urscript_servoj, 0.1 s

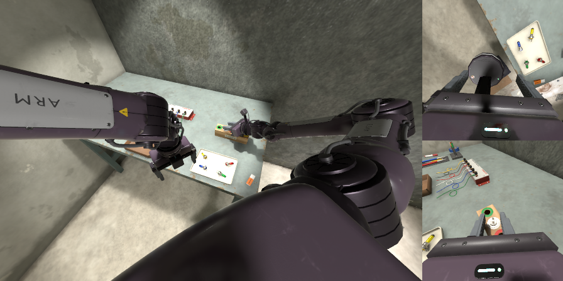R joints 41 84 -86 98 14 -3 80, 544 -423 889, 84 18 -51, 21 -98 0, 33. L joints 141 -10 -128 109 -30 35 -150, 370 -68 1030, 0 0 -100, 0 -100 0, 110. Torso joints 770. Camera 119 -44 1474, 52 -33 -79, -53 -84 0
servoj([0.7213, 1.4729, -1.5062, 1.7092, 0.2398, -0.0504, 1.4008]) # right
rq_move(179) # right
servoj([2.4683, -0.1693, -2.2357, 1.8950, -0.5250, 0.6117, -2.6218]) # left
rq_move(0) # left
set_torso([0.770])

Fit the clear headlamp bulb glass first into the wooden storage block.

servoj([0.7296, 1.5794, -1.4851, 1.8162, 0.2124, -0.0539, 1.4139]) # right
servoj([2.4689, -0.1686, -2.2351, 1.8967, -0.5251, 0.6107, -2.6212]) # left
